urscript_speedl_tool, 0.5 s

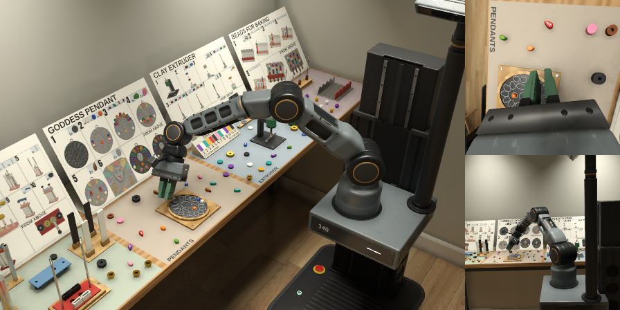R -205 1028 1315, -21 82 -53, -93 -1 36, 11. Base. Camera 1879, 0 56 83, 100 0 0

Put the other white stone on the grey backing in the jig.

speedl(in_tool([0.005, -0.117, 0.042, 0.07, 0.00, -0.09]), a=5)
rq_move(231)
set_base([0.000, 0.000, 0.000])
